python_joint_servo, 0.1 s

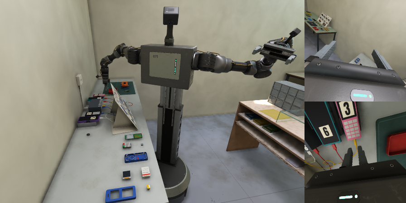R joints 86 139 -123 79 -52 10 -90, -144 -737 115, 3 -4 -100, -84 -55 0, 17. L joints 109 121 -65 126 -40 27 -65, 349 519 612, 91 -41 -11, -38 -90 20, 110. Torso joints 857. Base. Camera 1130 327 696, -84 -34 -41, -39 92 2
right.servo_j([1.493, 2.422, -2.151, 1.379, -0.904, 0.175, -1.579])
right.gripper.move(0.017)
left.servo_j([1.902, 2.103, -1.129, 2.195, -0.701, 0.474, -1.140])
left.gripper.move(0.110)
torso.move(0.857)
base.move(0.000, 0.000, 0.000)

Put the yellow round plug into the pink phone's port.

right.servo_j([1.422, 2.449, -2.057, 1.428, -0.954, 0.198, -1.564])
right.gripper.move(0.045)
left.servo_j([1.902, 2.103, -1.129, 2.194, -0.701, 0.474, -1.140])
